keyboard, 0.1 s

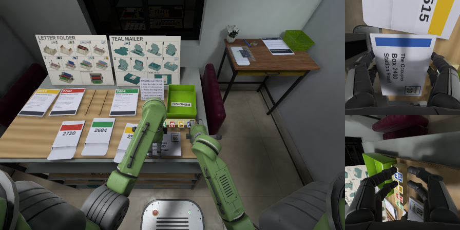R 108 635 361, 0 71 70, 0 70 -71, 22, tips 19 -19 146, 18 19 147, -18 19 146, -18 -19 147. L -79 646 293, -7 100 0, 0 0 100, 115, tips 18 66 148, 18 -65 148, -18 -65 148, -18 66 148. Base. Head 0 55. Camera 714, 0 82 57, 100 0 0

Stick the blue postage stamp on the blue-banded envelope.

R> f3 w4 i1 L> x15
